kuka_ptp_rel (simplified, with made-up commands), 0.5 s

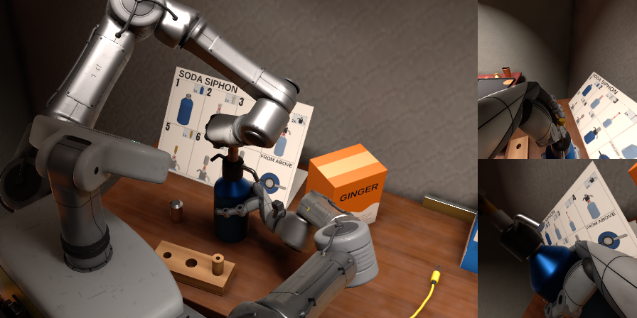R joints 81 9 -105 51 -139 -39 -48, 573 270 127, -59 79 -18, 80 60 0, 72, tips 11 4 133, 25 95 135, 8 89 137, -10 96 132. L joints 119 47 -118 103 -88 99 14, 580 251 320, 49 26 -83, 45 -89 -1, 11, tips 16 -33 134, 26 -61 135, 6 -60 135, -11 -47 60. Torso joints 811. Base. Camera -215 -567 1212, 54 54 -64, 72 -69 3

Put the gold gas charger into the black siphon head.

R: GRIP(56.9)
L: PTP_REL {A1 -0.42, A2 -0.21, A3 -0.07, A4 -0.16, A5 -0.25, A6 -0.22, A7 0.18}
L: GRIP(0.0)
L: SET_thumb({thumb_x 0.0, thumb_y 1.1, thumb_z 1.0})
